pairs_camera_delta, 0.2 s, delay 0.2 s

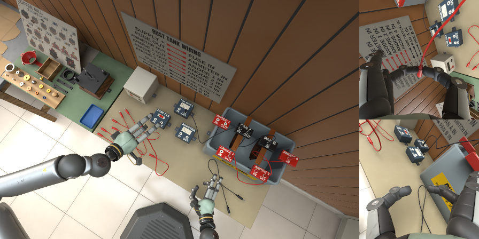R 99 304 1011, -8 -73 68, 72 -52 -47, 30, tips 0 -24 129, 23 101 131, 0 23 131, -23 100 131. L -145 35 862, 50 -49 71, -61 39 69, 6, tips 0 15 128, 23 -80 144, 0 -8 131, -23 -78 145. Base. Camera 1969, -1 -27 -96

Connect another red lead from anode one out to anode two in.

R: position x=-71 y=-36 z=+10 rotation rx=-3.4 ry=-17.3 rz=+1.7 grip=+1 thumb thumb_x=+0 thumb_y=+0 thumb_z=+0 index index_x=+0 index_y=+2 index_z=-2 middle middle_x=+0 middle_y=+0 middle_z=+0 ring ring_x=+0 ring_y=+3 ring_z=-3 | L: position x=+7 y=-51 z=-84 rotation rx=+3.0 ry=+13.1 rz=-2.7 grip=-6 thumb thumb_x=+0 thumb_y=-5 thumb_z=-3 index index_x=+0 index_y=+2 index_z=+0 middle middle_x=+0 middle_y=+9 middle_z=-5 ring ring_x=+0 ring_y=+1 ring_z=+0 | base forward=+0 left=+0 turn_left=+0.0
